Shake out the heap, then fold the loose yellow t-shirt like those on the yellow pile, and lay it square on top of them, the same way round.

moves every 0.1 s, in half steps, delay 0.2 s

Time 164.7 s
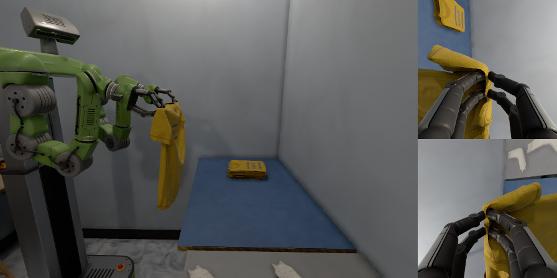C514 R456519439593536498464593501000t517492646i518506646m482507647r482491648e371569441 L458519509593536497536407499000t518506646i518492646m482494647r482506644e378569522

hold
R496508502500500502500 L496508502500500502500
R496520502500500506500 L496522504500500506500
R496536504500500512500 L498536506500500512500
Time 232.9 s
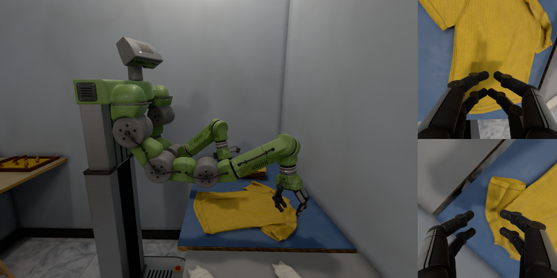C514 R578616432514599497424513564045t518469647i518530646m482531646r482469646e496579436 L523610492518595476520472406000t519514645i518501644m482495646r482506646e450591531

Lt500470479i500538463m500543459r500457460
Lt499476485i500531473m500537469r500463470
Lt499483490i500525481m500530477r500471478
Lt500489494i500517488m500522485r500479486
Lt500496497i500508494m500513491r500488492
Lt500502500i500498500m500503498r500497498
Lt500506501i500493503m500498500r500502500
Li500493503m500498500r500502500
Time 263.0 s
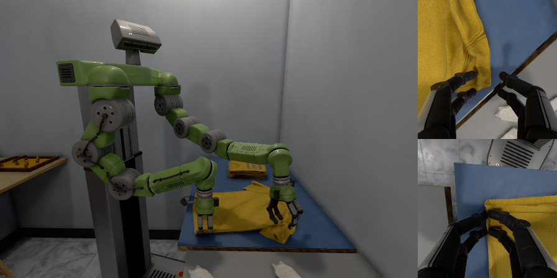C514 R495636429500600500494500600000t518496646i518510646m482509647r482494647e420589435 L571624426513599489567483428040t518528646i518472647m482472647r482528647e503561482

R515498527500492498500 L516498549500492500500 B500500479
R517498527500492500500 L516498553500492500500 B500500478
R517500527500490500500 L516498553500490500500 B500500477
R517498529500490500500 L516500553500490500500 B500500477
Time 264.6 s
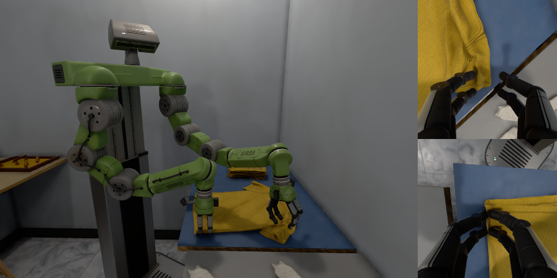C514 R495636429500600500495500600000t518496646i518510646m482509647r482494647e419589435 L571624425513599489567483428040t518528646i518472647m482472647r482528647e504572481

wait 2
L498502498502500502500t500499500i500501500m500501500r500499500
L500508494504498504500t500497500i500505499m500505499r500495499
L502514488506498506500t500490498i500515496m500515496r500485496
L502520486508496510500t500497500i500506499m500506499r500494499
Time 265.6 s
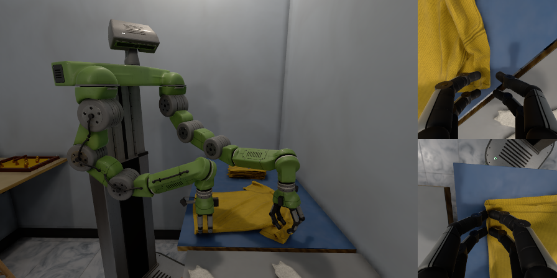C514 R495636429500600500495500600000t518496646i518510646m482509647r482494647e419589435 L572630423504600496570495429031t518524647i518478646m482478646r482522646e511561474

L498520502502500502500
L498512502502500502500r500501500
L498504502
L496500502
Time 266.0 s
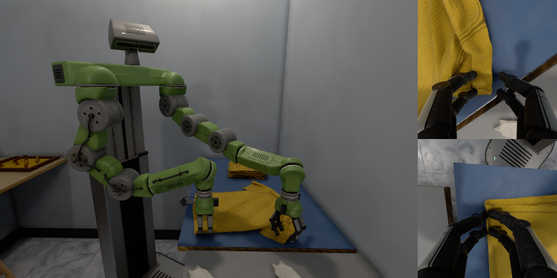C514 R495636429500600500495500600000t518496646i518510646m482509647r482494647e419589435 L572636422500600500571500429036t518526646i518474647m482474647r482526647e515553470

hold
hold
hold
hold
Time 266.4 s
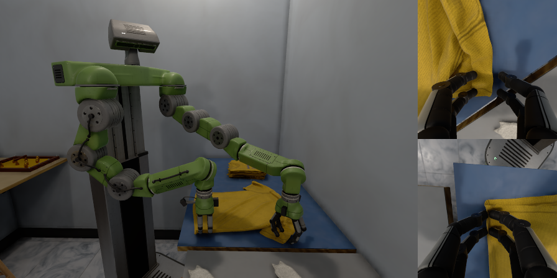C514 R495636429500600500495500600000t518496646i518510646m482509647r482494647e419589435 L572636422500600500571500429036t518526646i518474647m482474647r482526647e515552470

hold
L494498504
hold
hold
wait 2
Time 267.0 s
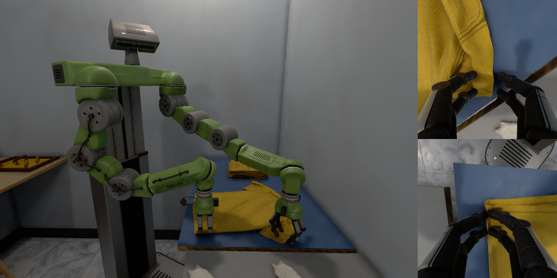C514 R495636429500600500495500600000t518496646i518510646m482509647r482494647e419589435 L572637422500600500571500429036t518526646i518474647m482474647r482526647e515553470

hold
L496498502
L496500502
L496502504
L496504504
L496504504
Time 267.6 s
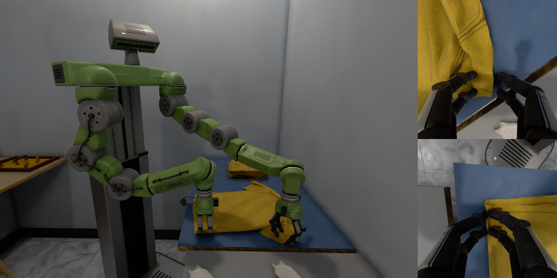C514 R495636429500600500495500600000t518496646i518510646m482509647r482494647e419589435 L572637422500600500571500429036t518526646i518474647m482474647r482526647e515553470

hold
hold
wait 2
Lt500495500i500504500m500505500r500495500
hold
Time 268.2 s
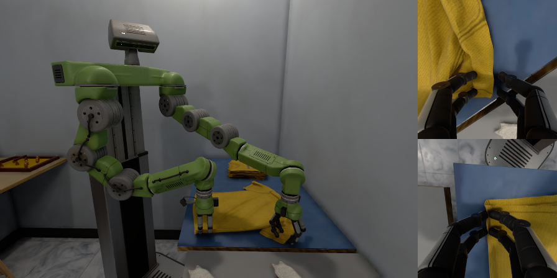C514 R495636429500600500495500600000t518496646i518510646m482509647r482494647e419589435 L572637422500600500571500429036t518526646i518474646m482474646r482526647e515551469

Li500504500r500495500
Lt500495500i500504500m500505500r500495500
Lt500495500i500504500m500504500r500495500
Lm500504500r500495500
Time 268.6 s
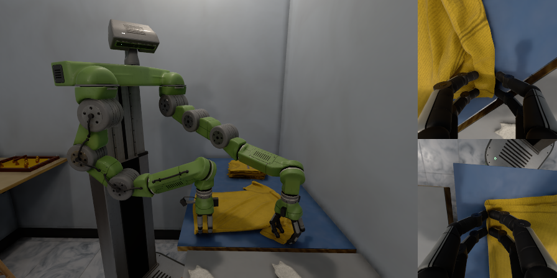C514 R495636429500600500495500600000t518496646i518510646m482509647r482494647e419589435 L572637422500600500571500429027t518521646i518478646m482479646r482521647e515551469

Lt500495500i500504501m500504500r500495500
Lt500496500m500504500r500495500
L496502502t500496500i500504500m500504500r500495500
L496504502t500495500i500505500m500504500r500495500
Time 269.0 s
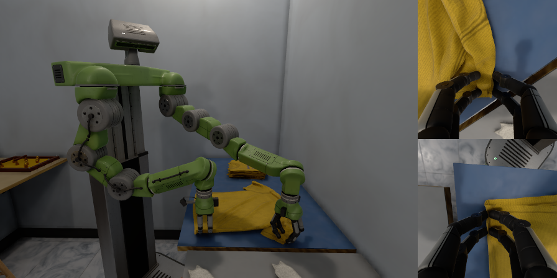C514 R495636429500600500495500600000t518496646i518510646m482509647r482494647e419589435 L572637422500600500571500429018t518515646i518481646m482483646r482515647e515551469

Li500505500m500504500r500494500
Lt500495500m500504500
Lt500495500i500504500m500504500r500494499
L498502504t500495500i500504500m500504500r500494499
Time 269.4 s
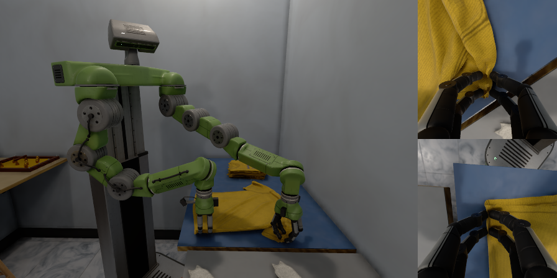C514 R495636429500600500495500600000t518496646i518510646m482509647r482494647e419589435 L572637422500600500571500429009t518510647i518485646m482487646r482510647e516551469

Lt500495500i500504500m500504500r500494499
Lt500495500i500504500m500504500r500495500
L496502502t500495500i500504501m500505500r500494500
Li500504500r500493499
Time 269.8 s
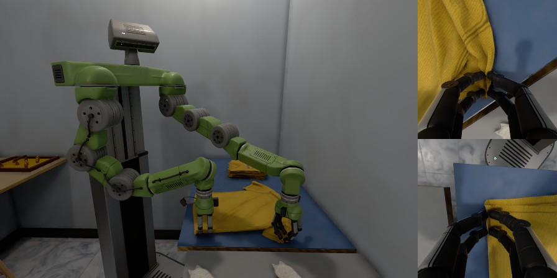C514 R495636429500600500495500600000t518496646i518510646m482509647r482494647e419589435 L572637422500600500571500429001t518505647i518488646m482489647r482507647e516550469

Lt500496499i500503500m500504499
Lt500481489i500527486m500528485r500472483
L496504504t500466474i500547464m500548462r500453459
L496502504t500457459i500556442m500557439r500445435
Lt500457460i500556443m500556440r500445436
Lm500556441r500445437
Lt500464466i500554445m500556442
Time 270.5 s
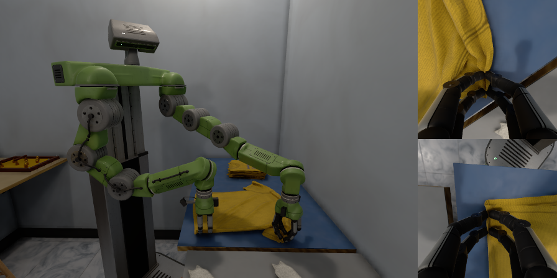C514 R495636429500600500495500600000t518496646i518510646m482509647r482494647e419589435 L572637422500600500571500429000t519500646i518488647m482489647r482505647e516550469

L494502504t500464467
hold
hold
hold
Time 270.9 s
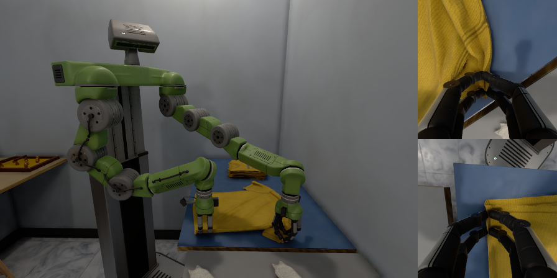C514 R495636429500600500495500600000t518496646i518510646m482509647r482494647e419589435 L572637422500600500571500429000t519497643i518489646m482489647r482505647e516551469

hold
hold
L496504504
hold
L496502504
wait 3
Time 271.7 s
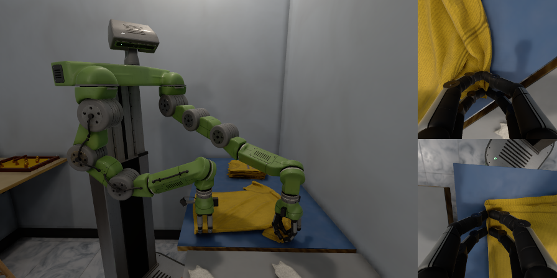C514 R495636429501600500495500600000t518496646i518510646m482509647r482494647e419589435 L572637422500600500571500429000t519497643i518489646m482489647r482505647e516550469

hold
R500496502 L496496504500504500500e492526508
R500494502 L496488506498508500500e490538512
R498492504498500500500 L496478508498512500500
R498488506 L496466510498518500500
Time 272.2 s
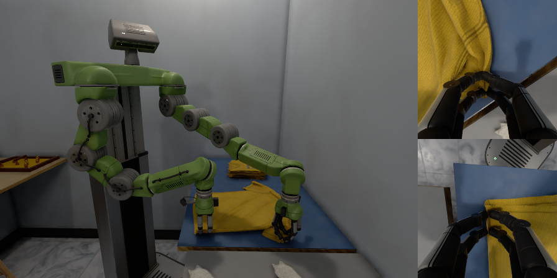C514 R495636429500600500495500600000t518496646i518510646m482509647r482494647e420588435 L572637422500600500569500428000t519497643i518489646m482489647r482505647e514555471

R498484510498500500500 L493462516498522502500
R498480512498500500500 L495458518498524502500
R497480516496502500500 L495460522498526502500
R497478518 L497462528498526502500
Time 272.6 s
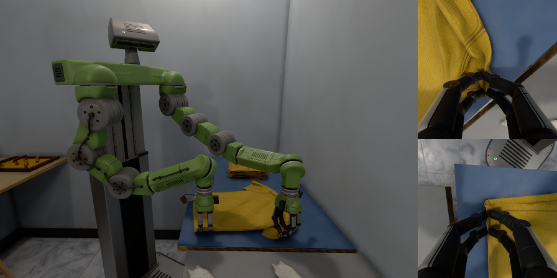C514 R495633430500600499495501600000t518496646i518510646m482509647r482494647e419587435 L572630424499600498559499419000t519497643i518489646m482489647r482505647e512562474

R497478520498500502500 L497464534496524502500
R497478524496500502500 L497468536496524502500
R497482526496500500500 L497474538498526502500
R497486528 L497478542498526502500
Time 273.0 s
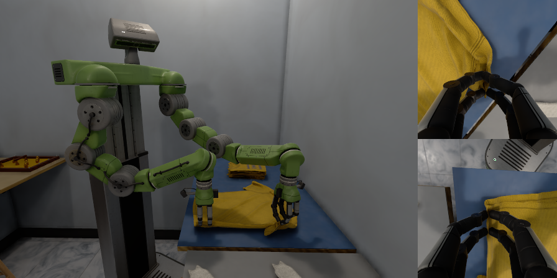C514 R495628434500600497495503600000t518496646i518510646m482509647r482494647e420585436 L571622430498600496543497410000t519497643i518489646m482490647r482505647e511566479

R499488530496500500500 L497482544496524502500
R499488530 L497484544496522502500
R497490532496500500500 L496486546496522502500
R497492532 L496488546496522502500
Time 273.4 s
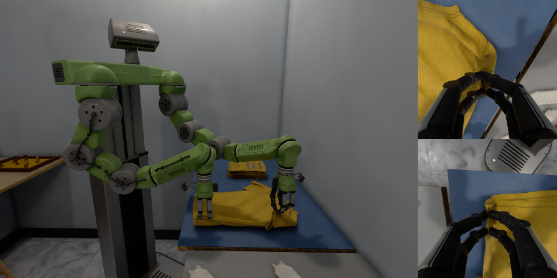C514 R495626440500600494495506600000t518496646i518510646m482509647r482494647e421584437 L571618438496600494526495404000t519497643i518489646m482490647r482505647e510569485

R497494532496500500500 L496492546496524502500
R497496530496502500500 L496494546496524502500
R497500530496500500500 L496500548494522502500
R497502532496500500500 L496504546494522502500
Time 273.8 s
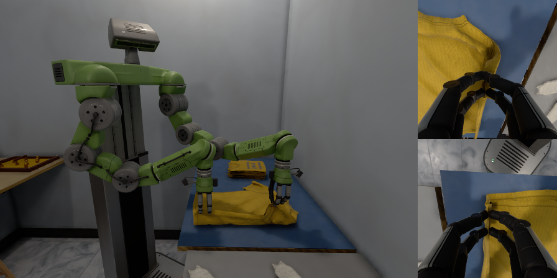C514 R495624446500600491495509599000t518496646i518510646m482509647r482494647e422583439 L571616448494599491510492401000t519497643i518489646m482490647r482505647e509572491

R497504532496500498500 L496506546494522502500
R497504530496500498500 L496508546494522502500
R497506530496500500500 L495510544494522500500
R497508530496500500500 L497512544494524500500
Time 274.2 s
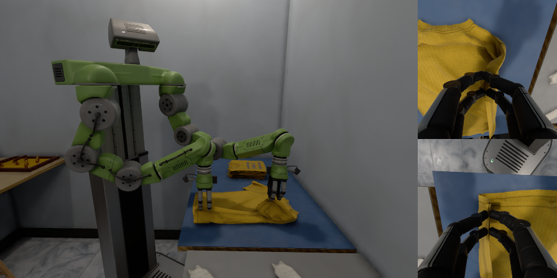C514 R495625453501599488496512599000t518496646i518510646m482509647r482494647e423583441 L570617458491599488494487401000t519497643i518489646m482490647r482505647e507574498

R497512528496502500500 L497518542494524500500
R495514526494500500500 L497520540492524500500
R497516524494500500500 L497524538492524500500
R497520524496500498500 L497528534492522500500
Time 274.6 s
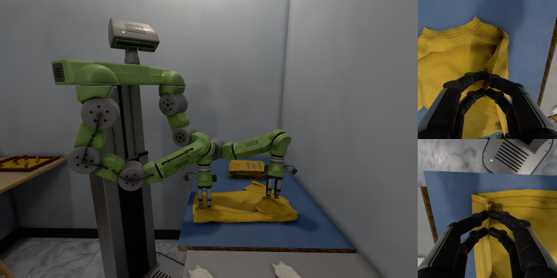C514 R494627459500599484496516599000t518496646i518510646m482509647r482494647e424584443 L570621467489598484477482404000t519497643i518489646m482490647r482505647e506576503

R497520520496500498500 L497532530492522500500
R497518518494500500500 L497530526492524500500
R498514514494500500500 L497526520492526500500
R498510510494500498500 L497522518490524500500
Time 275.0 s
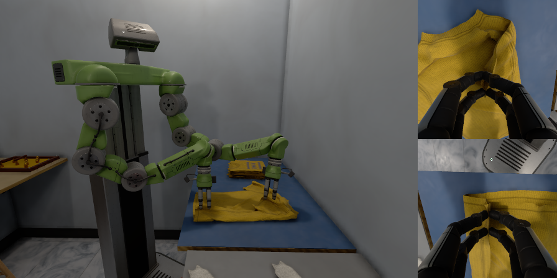C514 R494631464501598480496520598000t518496646i518510646m482509647r482494647e425586445 L570627474486597480461476411000t519497643i518489646m482490647r482505647e505578507

R496508508494500498500 L498520512490522500500
R498506506494502500500 L496516508492518498500
L498510504494514498500
R496502500498500500500 L498506502496510500500
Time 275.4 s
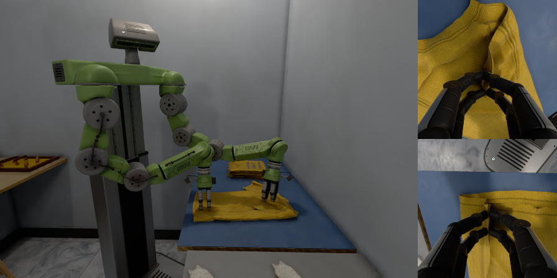C514 R494634466501597475496525597000t518496646i518510646m482509647r482494647e426587447 L570632477482596476446470421000t519497643i518489646m482490647r482505647e506579509

R496500500
hold
hold
hold
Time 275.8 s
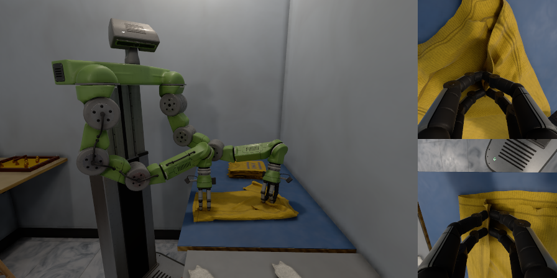C514 R494634466501597474497526596000t518496646i518510646m482509647r482494647e426587447 L570634477481595475442469425000t519497643i518489646m482490647r482505647e506579510

hold
R498500496 L498498498
hold
R496498498 L498498498
R496498500 L498498498
hold
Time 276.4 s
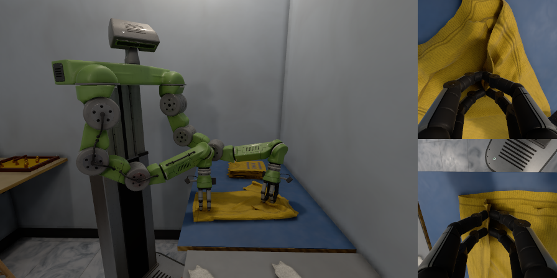C514 R494634466501597474497526597000t518496646i518510646m482509647r482494647e426587447 L570634477481595475442469425000t519497643i518489646m482490647r482505647e506579510

Rt500542463i500445444m500445442r500553442 Lt499465468i500554446m500555443r500446439
Rt500530476i500455463m500455462r500543462 L498498500t499477481i500545464m500546463r500456460
R498498502t500502495i500486491m500487491r500511491 L500498502t499505498i500515491m500515490r500488489
R498498506t500479500i500514499m500516499r500482499 L502496504502500498500t500527503i500487500m500487499r500518499
R498500508t500476501i500521501m500521500r500478500 L502496506t500528503i500483501m500482500r500523499
R498500508502500500500t500475501i500525502m500525501r500474501 L502496506502502498500m500478501r500525500
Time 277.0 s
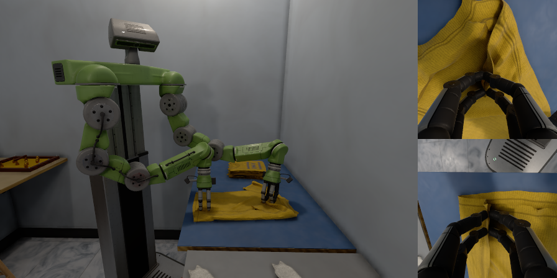C514 R494634466501597474497526597000t518493645i518508645m482508646r482492646e426586447 L570634477481595475442469425000t518502643i518491645m482490646r482507646e506579510

R498498510t500489501i500513502m500513502r500486502 L504496506502502498500m500487501r500514501
R498498510t500499500i500504500m500504500r500496500 L504496506502500496500m500496500r500504500
R498498508502500498500i500499500r500502500 L502498506m500501501r500499501
R498498506m500498500 L500498504502500498500
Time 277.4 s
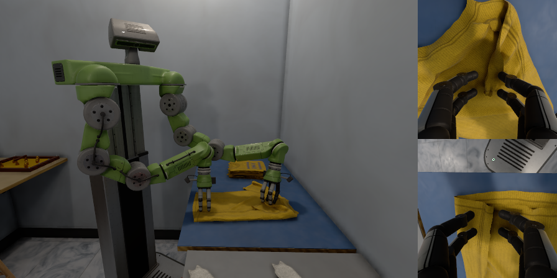C514 R494634468501597475497525597045t518469646i518530646m482530646r482469646e427587448 L571633479483596477441471425037t518527646i518474647m482471646r482529646e507579510

L500496502
Lm500501500r500499500
hold
L498498500
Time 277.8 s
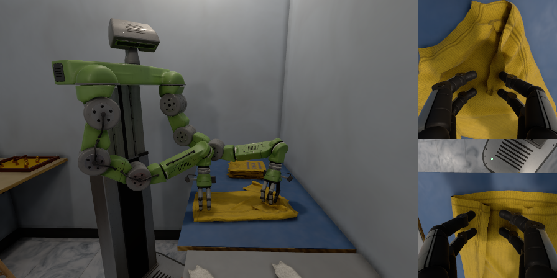C514 R494634469501597475497525597041t518471646i518529646m482528646r482472646e427587448 L572633480484596478440473425038t518527646i518474647m482472647r482528647e507578510

hold
R496498500
R496490502502502500500 L498490502
R498480504504504500500 L500478504502498500500
R500470504508506500500 L502464508502496500500
R498462502510510498500 L502454510502494500500
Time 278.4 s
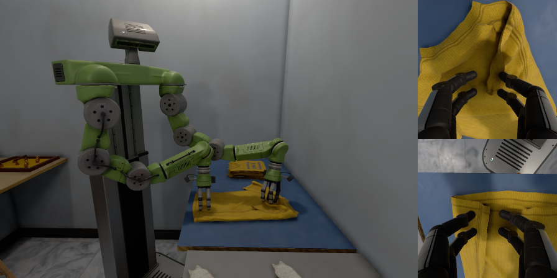C514 R494633470501597477498524597041t518471646i518529646m482528646r482472646e427586448 L572632480484596478441473424038t518527646i518474647m482473647r482527647e507578510

R498460498514516496500e498478492 L502448512502494498500e504490502
R498464496516520497500 L500446512504496498500
R498470492518522497500 L498450512502498496500
R500474486520524497500 L496454514502498496500
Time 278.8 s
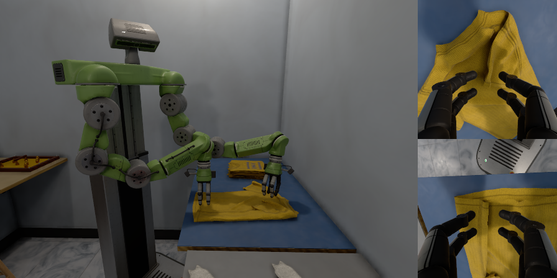C514 R494625470501599485507515599041t518471646i518529646m482528646r482472646e426582446 L573623483485597479444474422038t518527646i518474647m482473647r482527647e508575511

R501478482520524497500 L496458514502496496500
R501482478518524497500 L498462514502496496500
R501486476516522497500 L496470512502498496500
R501492476514518496500 L496478510502498496500
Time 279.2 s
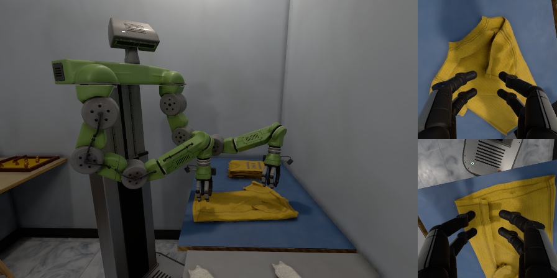C514 R494620468502600499524500597041t518471646i518529646m482528646r482472646e425584443 L573613485489597480445477420038t518527646i518474647m482473647r482527647e506571512

R501496480510514496500 L496484508
R501498484508510498500 L496490504500500498500
L498494502
hold
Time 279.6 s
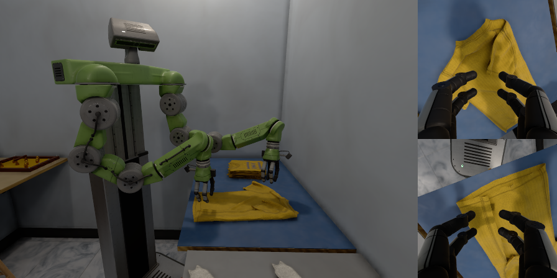C514 R495619463505600508536491593041t518471646i518529646m482528646r482472646e423586440 L573609488492598481445479419038t518527646i518474647m482473647r482527647e505569512

hold
hold
B500500503
B501500513
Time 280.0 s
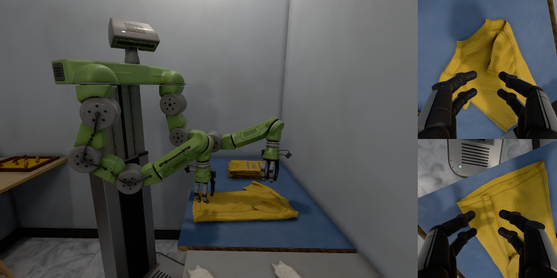C514 R495619463505599509537490592041t518471646i518529646m482528646r482472646e423586440 L573609488492598481445480419038t518527646i518474647m482473647r482527647e505569513

B502500528
B503501542
B503501554
B504502564
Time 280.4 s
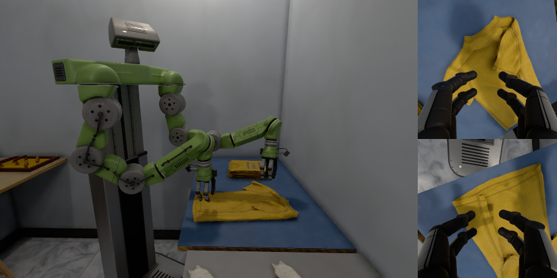C514 R497619468504599510530490595041t518471646i518529646m482528646r482472646e427586441 L573609499493598480451480415038t518527646i518474647m482473647r482527647e503569519

B505502571
B505502574
B504501575
B504501572
